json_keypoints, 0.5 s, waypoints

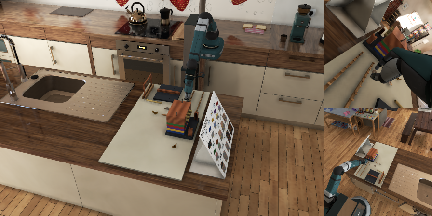R 33 -670 81, -7 0 -100, 3 -100 0, 6, tips 15 32 124, 15 62 125, 6 44 74. Base. Camera 387 -2287 1227, -26 76 -59, 95 30 -2
{"arm": {"points": [41.0, -669.5, 201.1, 32.4, -657.1, 81.4, 33.3, -682.9, 81.4], "thumb": [15.4, 31.8, 124.2], "index": [15.4, 61.5, 125.1], "middle": [6.2, 43.6, 74.4]}, "base": [0.0, 0.0, 0.000]}

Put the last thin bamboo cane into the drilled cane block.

{"arm": {"points": [43.6, -670.8, 201.1, 34.9, -658.3, 81.4, 35.8, -684.4, 81.4], "thumb": [15.3, 31.1, 124.5], "index": [15.2, 62.0, 125.2], "middle": [6.2, 43.5, 74.4]}, "base": [-45.9, -1.3, 0.043]}
